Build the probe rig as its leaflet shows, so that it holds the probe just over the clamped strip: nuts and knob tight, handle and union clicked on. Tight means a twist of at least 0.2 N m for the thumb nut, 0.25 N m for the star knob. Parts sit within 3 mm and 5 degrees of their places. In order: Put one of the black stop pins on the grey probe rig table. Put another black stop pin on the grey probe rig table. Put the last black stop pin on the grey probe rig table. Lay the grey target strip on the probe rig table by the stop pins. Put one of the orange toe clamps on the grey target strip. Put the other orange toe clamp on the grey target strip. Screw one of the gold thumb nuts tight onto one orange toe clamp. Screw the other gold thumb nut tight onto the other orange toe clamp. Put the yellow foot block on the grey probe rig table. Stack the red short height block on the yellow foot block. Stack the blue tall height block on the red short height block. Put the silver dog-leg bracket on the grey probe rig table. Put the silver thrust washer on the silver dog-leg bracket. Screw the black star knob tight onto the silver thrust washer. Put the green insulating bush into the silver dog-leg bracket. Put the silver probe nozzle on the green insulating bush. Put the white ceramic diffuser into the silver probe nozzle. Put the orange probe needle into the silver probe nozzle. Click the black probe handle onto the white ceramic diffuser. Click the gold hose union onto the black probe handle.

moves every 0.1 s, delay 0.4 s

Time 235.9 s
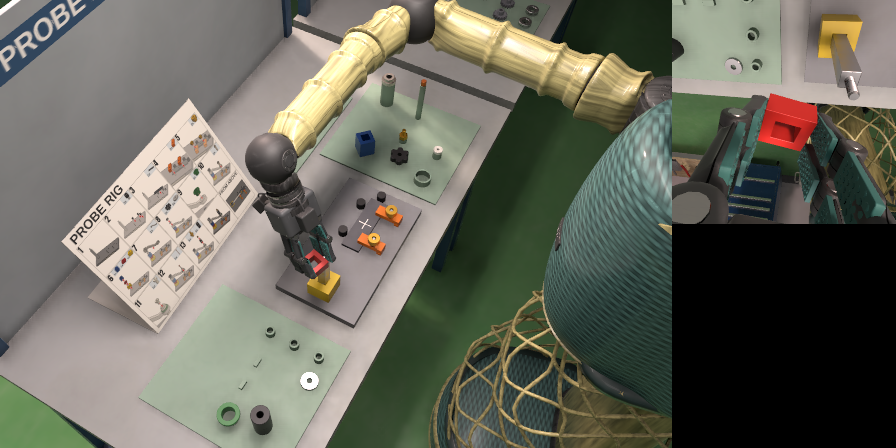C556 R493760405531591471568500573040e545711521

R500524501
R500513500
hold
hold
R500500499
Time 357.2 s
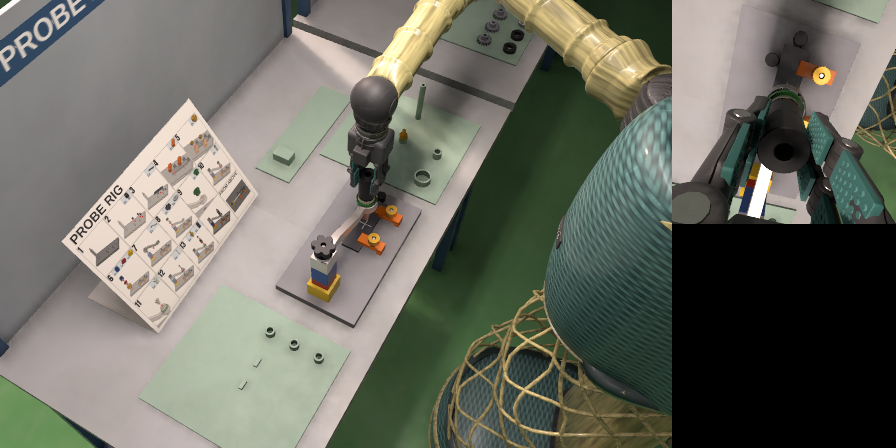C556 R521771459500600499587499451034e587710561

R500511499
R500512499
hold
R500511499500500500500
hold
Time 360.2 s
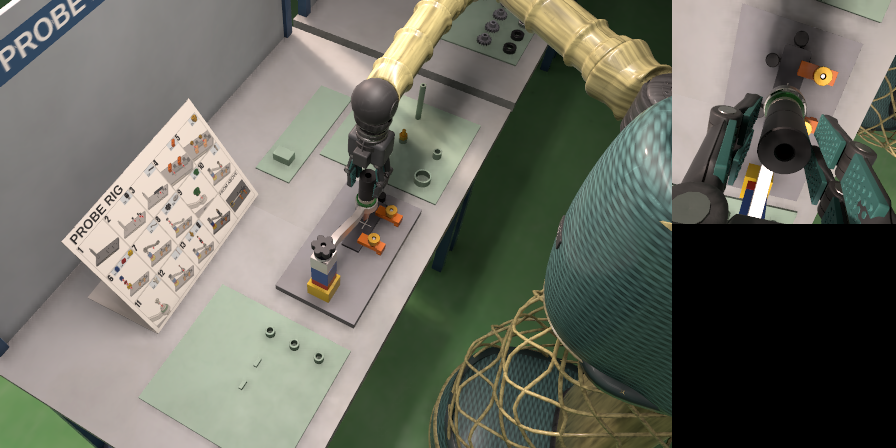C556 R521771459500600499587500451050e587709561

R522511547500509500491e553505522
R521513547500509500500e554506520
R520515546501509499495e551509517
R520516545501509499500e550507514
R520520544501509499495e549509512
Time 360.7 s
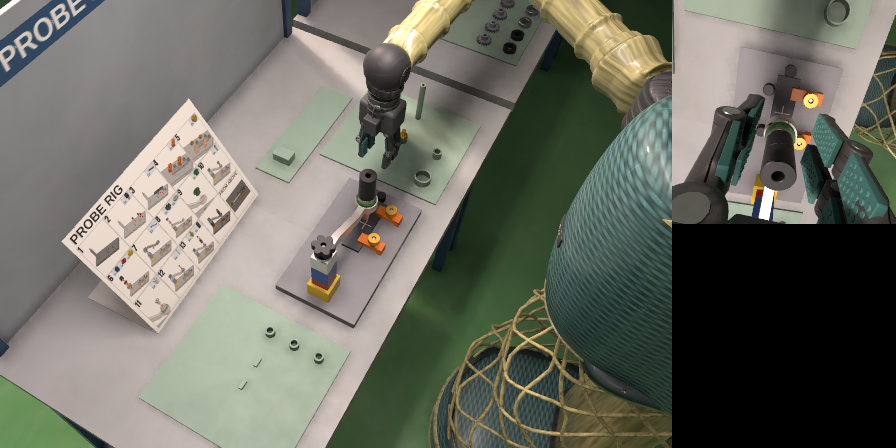C556 R527763475500600499581500442042e601706568

R520521545501509500500
R520522544501509500500
R520524543501509500500
R518526541500509500500
R518529540501508500500
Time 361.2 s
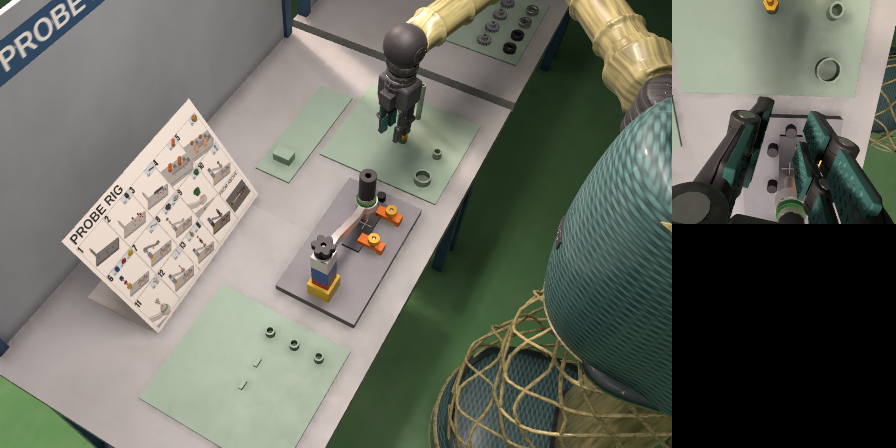C556 R539773502500600499569499428030e634711577

R516532537501508500500
R514535532501508500500
R510533522500507500500
R505528511500505500500
R501519502
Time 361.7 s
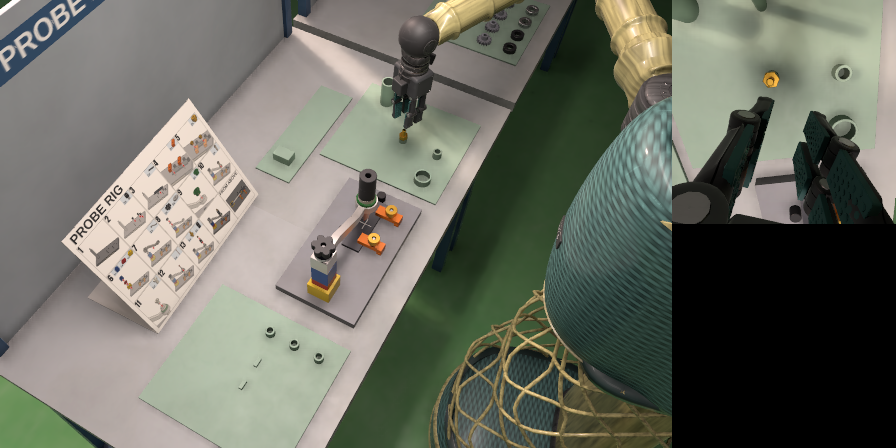C556 R549788525500600500557500418030e656714578

R499508499501501500500
hold
hold
R500507500e501505500
R499516501500499501500
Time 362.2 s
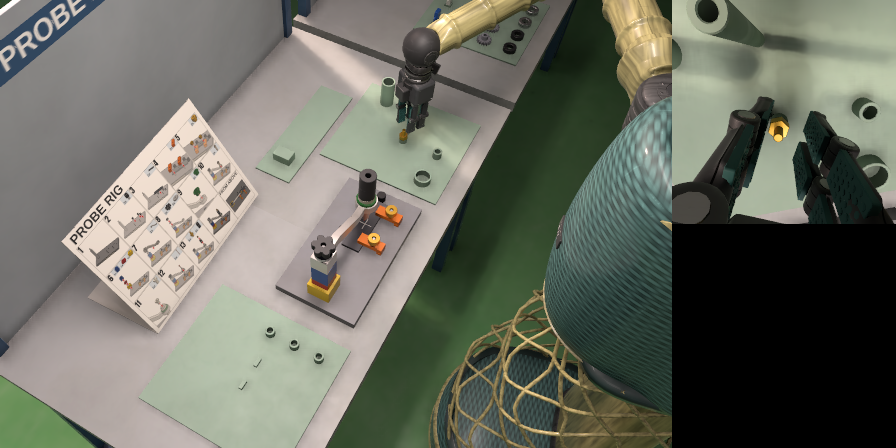C556 R552801531500600500551499414030e659716578

R499520501
R500517500
R501510499
R500503499
hold
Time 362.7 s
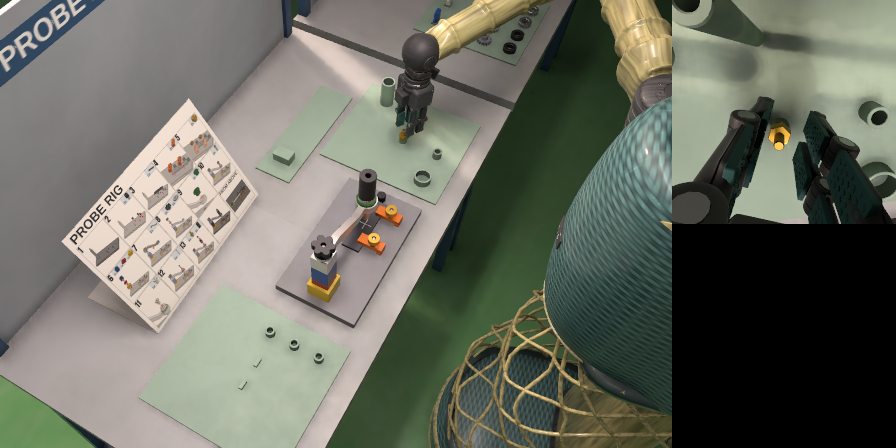C556 R551806531500600500551500414030e659717578

R500500499500500500470
hold
hold
hold
R500500500
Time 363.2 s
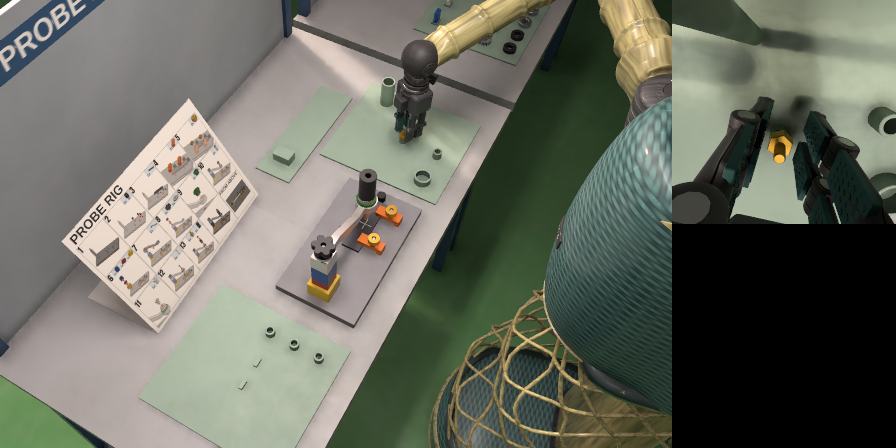C556 R551809531500600500551500414030e658718578

R500490499
R499478497500498500500
R494466487501492500500
R489460475501486500500
R485459467500484499500
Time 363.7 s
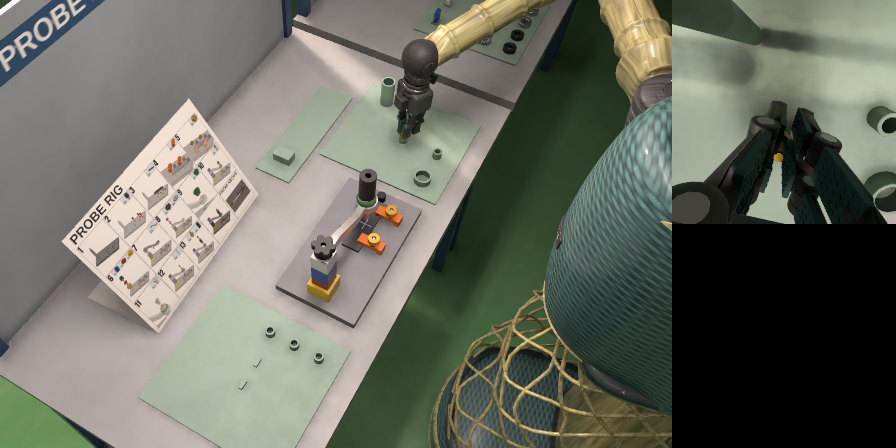C556 R552809531500600500551500414009e658718578

R483460464500483499500e469495500
R483461463500483499500e465496499
R483462461500483500500
R482463460499483500500
R482464459499483500500
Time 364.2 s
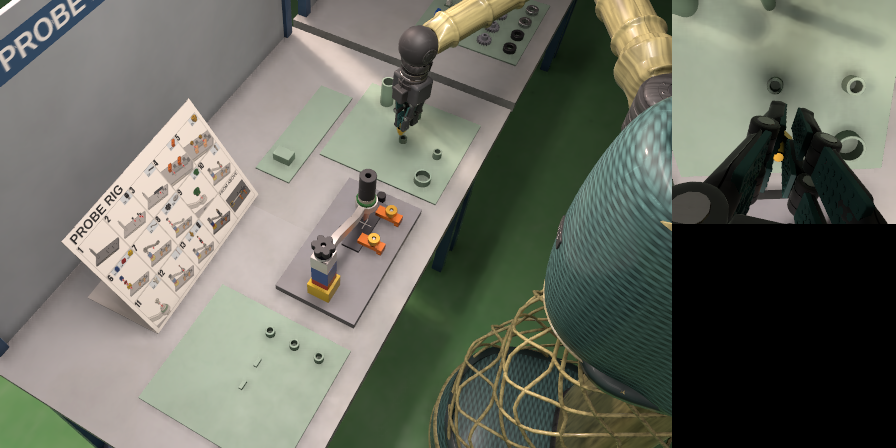C556 R547790521500600500567501426009e653714578

R482465459500483500500
R481466459500483500500e453489490
R481468459500483500500e454490489
R481469458500483499500
R480471456500483500500
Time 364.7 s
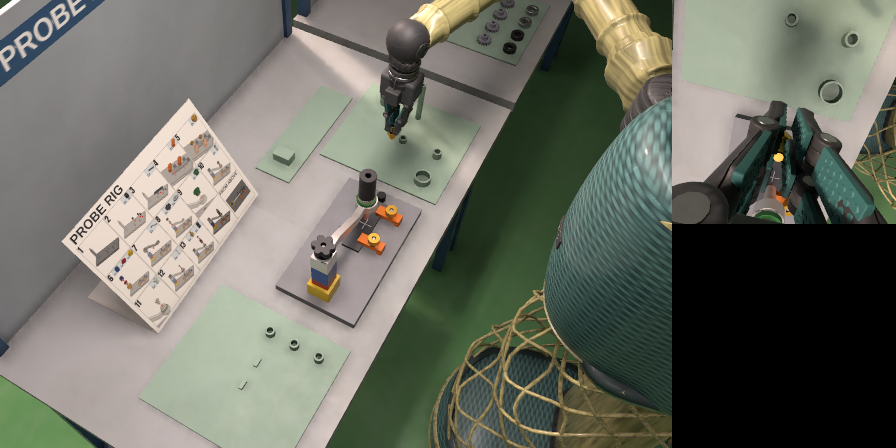C556 R537770500499600500587501451009e633710577

R480474455499483500500
R480484456499483500500e453492479
R481496460500485500500e457499480
R488510474500490500500
R495517489499494500500
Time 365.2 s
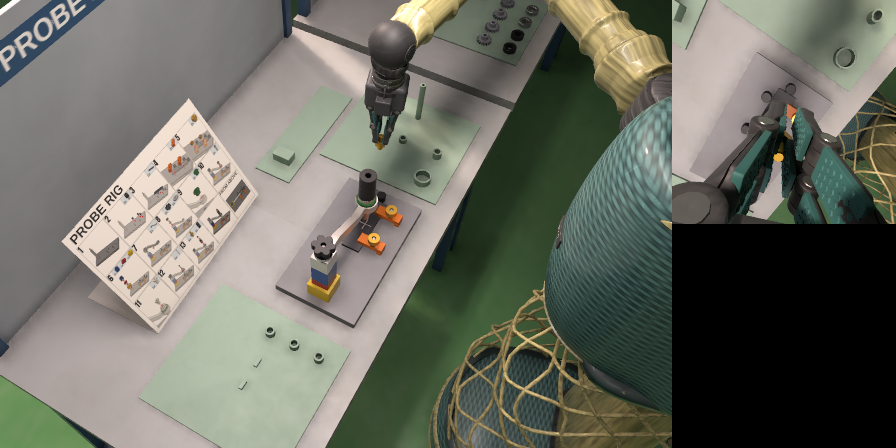C556 R527753477500600500598500481009e607702570

R501513499
R501505501
hold
hold
R500503499
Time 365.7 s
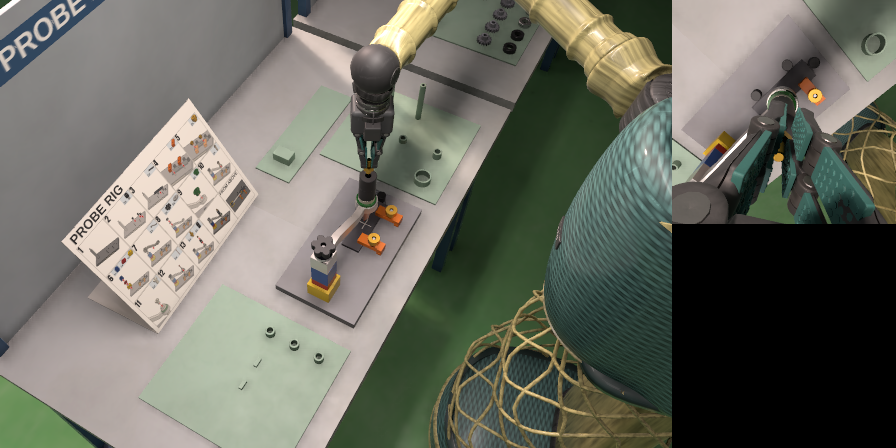C556 R521755463501600500600499501009e590701562

R500506500
R500507500
R500505499
hold
R500500499
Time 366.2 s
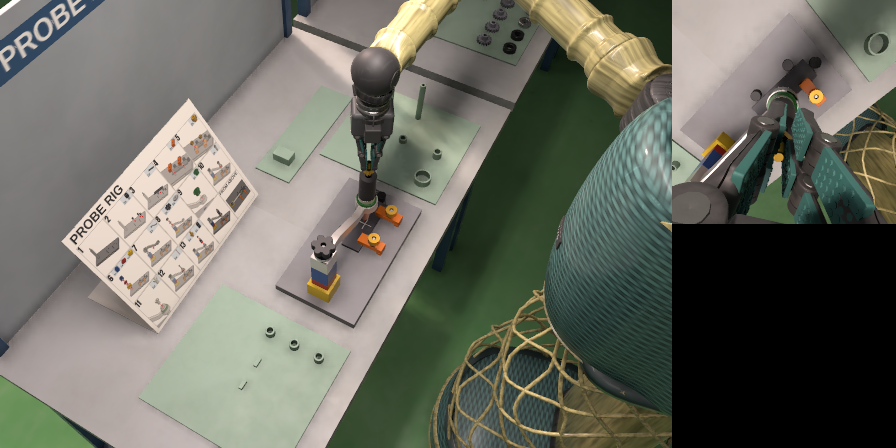C556 R521757463500600499600500501009e590702562

R500500500
hold
hold
hold
R500503499
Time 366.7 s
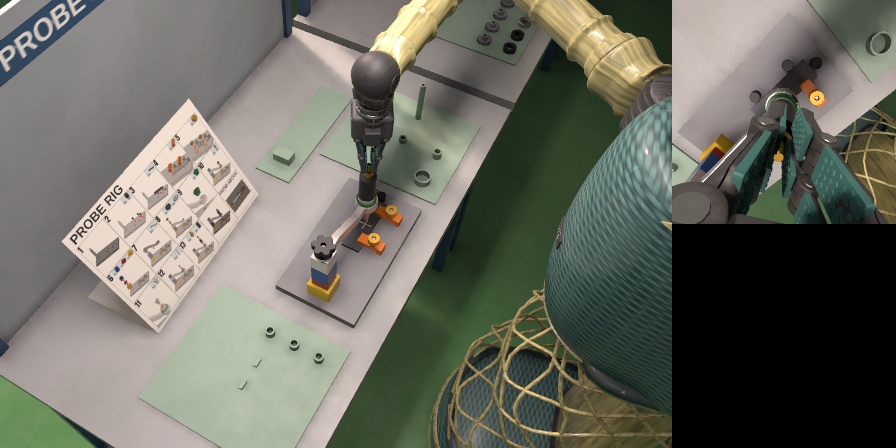C556 R521759463500600499600500501009e590703562

R500507499
R500509499
R500508499
R500512500
R500514500501500500500
R500514500e498509499
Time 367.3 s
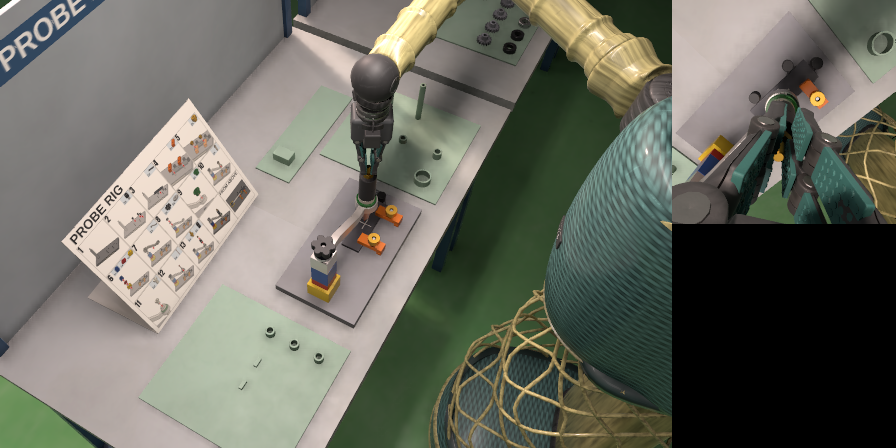C556 R520760463500600499600500501009e590704562

hold
hold
hold
R500509499
R500504499
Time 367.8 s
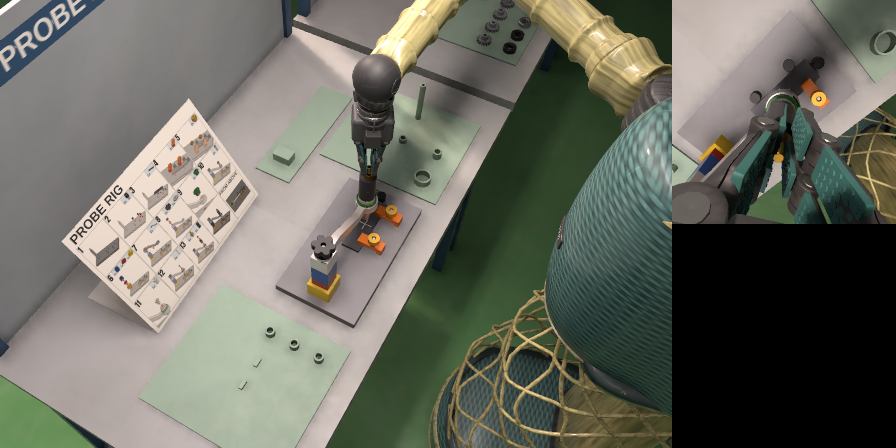C556 R521761463499600499600501501009e590705562

R499500500
R500496500
R500495499
hold
hold
hold
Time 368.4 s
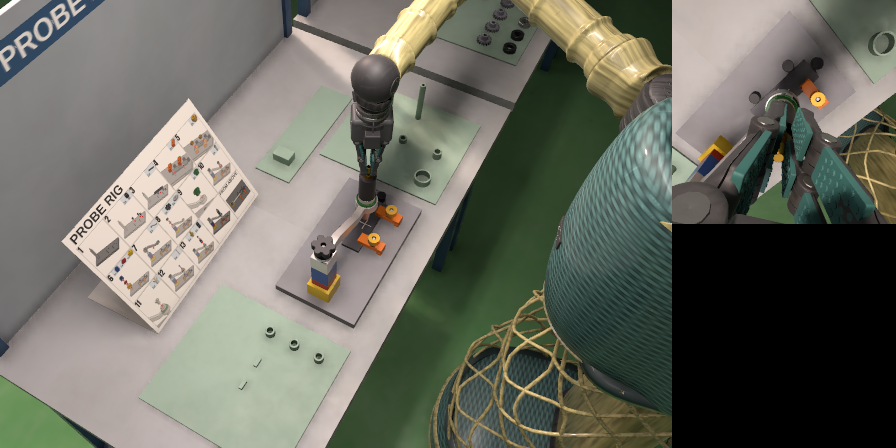C556 R520761463500600499600500501009e590705562

R500502500
R500504500
hold
hold
hold
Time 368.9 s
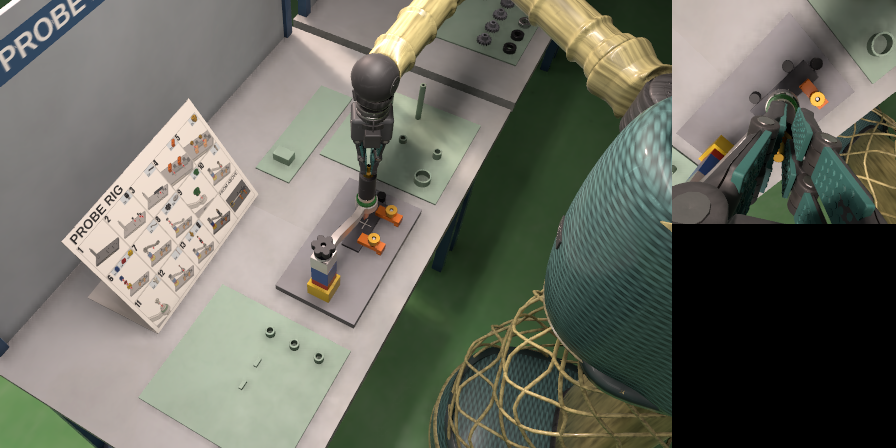C556 R520760463500600500600500501009e590704562

hold
R500501499
hold
hold
R500501499500500500514
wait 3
R501496500
R501486500
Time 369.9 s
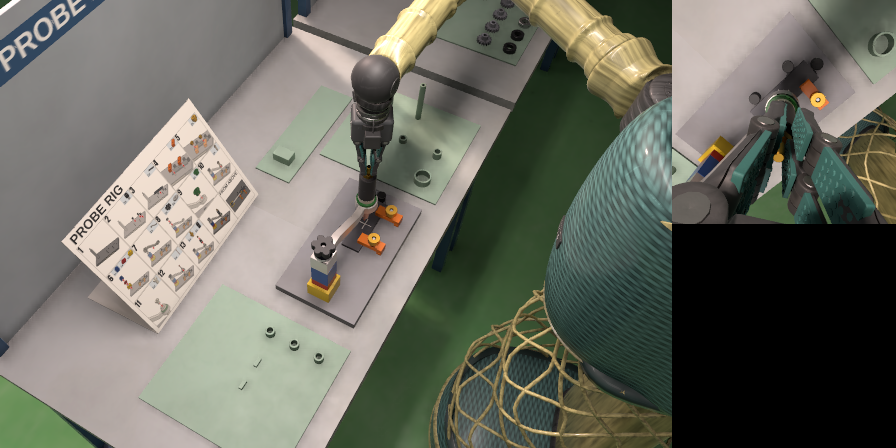C556 R520761463500600500600500501021e590704562

R505476498500500500532e502492501
R515469494
R524471492500500500540
R528476491500500500524
R525485492
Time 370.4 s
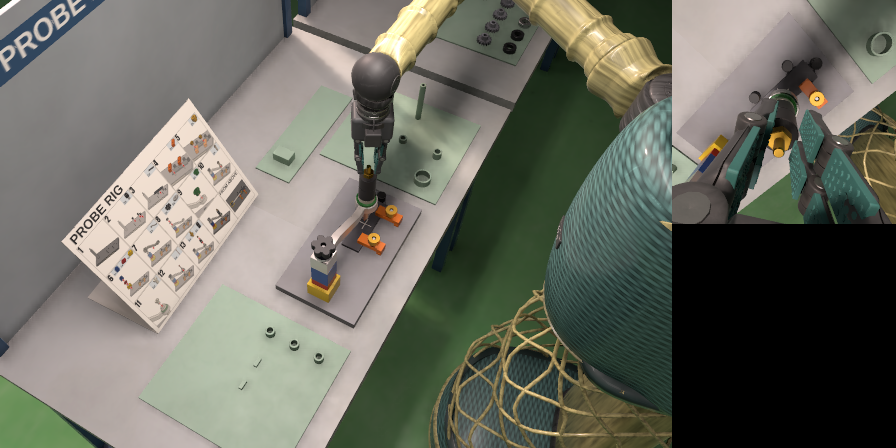C556 R521757463500600500600500501023e590702562

R519496493
R511502496
R505501498
hold
hold
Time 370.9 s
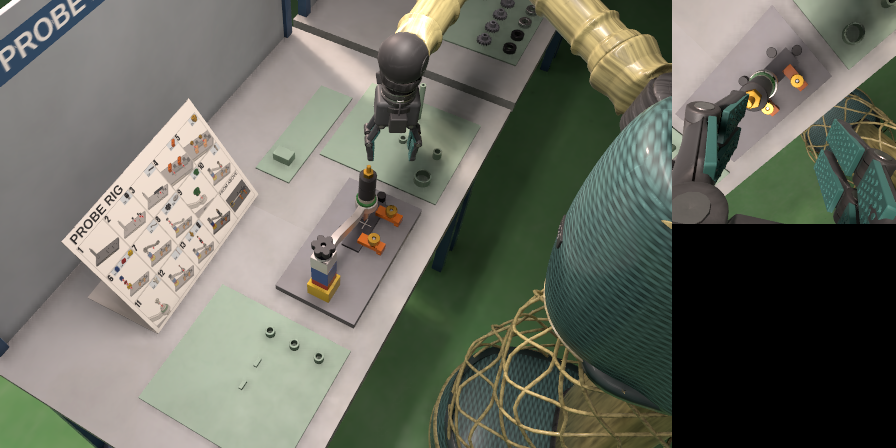C556 R532745459499600499600501501070e594696563

hold
hold
hold
hold
hold
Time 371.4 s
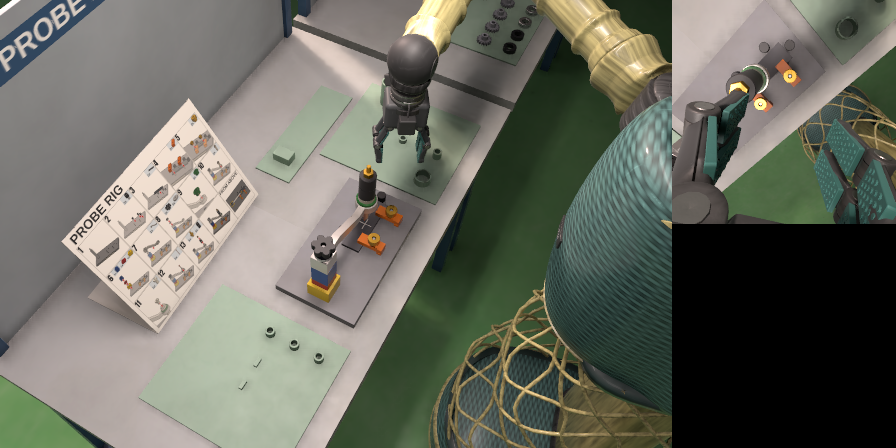C556 R535745458500600499600500501070e594696564

hold
hold
hold
hold
hold
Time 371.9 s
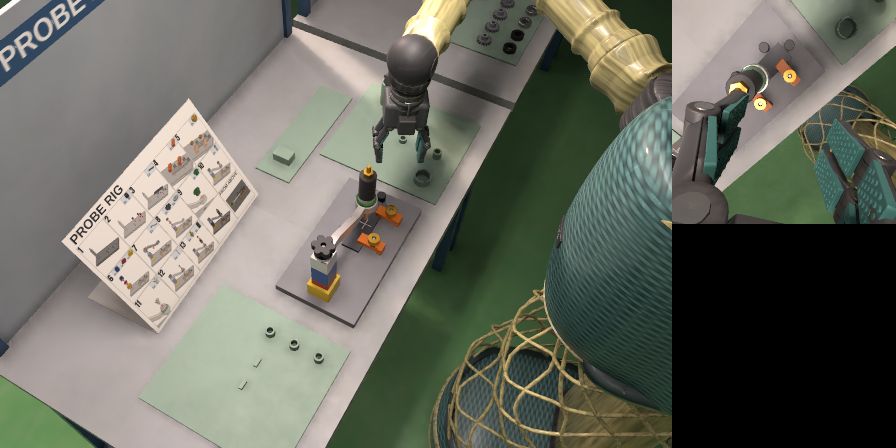C556 R535745458500600499600500501070e594696564

done
